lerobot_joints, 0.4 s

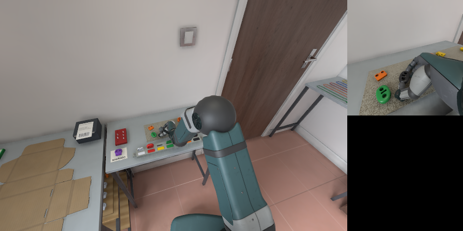R joints -29 40 116 -33 60, 584 328 2, 19 69 -69, 97 -26 0, 23, tips 17 19 106, 17 71 108, 6 44 74. Torso joints 507. Base. Head 7 44. Camera 22 183 683, 71 9 -69, 12 -99 0
{"j1.pos": -28.6, "j2.pos": 40.2, "j3.pos": 116.1, "j4.pos": -32.5, "j5.pos": 59.8, "grip.pos": 24, "thumb_x.pos": 16.6, "thumb_y.pos": 19.5, "thumb_z.pos": 106.2, "index_x.pos": 16.7, "index_y.pos": 71.4, "index_z.pos": 107.6, "middle_x.pos": 6.2, "middle_y.pos": 43.7, "middle_z.pos": 73.7, "t1.pos": 507.2, "forward.pos": 0.0, "left.pos": 0.0, "turn_left.pos": 0.0, "pan.pos": 7.1, "tilt.pos": 43.9}

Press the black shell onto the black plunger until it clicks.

{"j1.pos": -28.2, "j2.pos": 36.1, "j3.pos": 114.6, "j4.pos": -22.2, "j5.pos": 51.5, "grip.pos": 19, "thumb_x.pos": 16.6, "thumb_y.pos": 23.5, "thumb_z.pos": 106.1, "index_x.pos": 16.8, "index_y.pos": 68.0, "index_z.pos": 107.5, "middle_x.pos": 6.3, "middle_y.pos": 43.7, "middle_z.pos": 68.4, "t1.pos": 507.3, "forward.pos": 0.0, "left.pos": 0.0, "turn_left.pos": 0.0, "pan.pos": 7.2, "tilt.pos": 43.9}
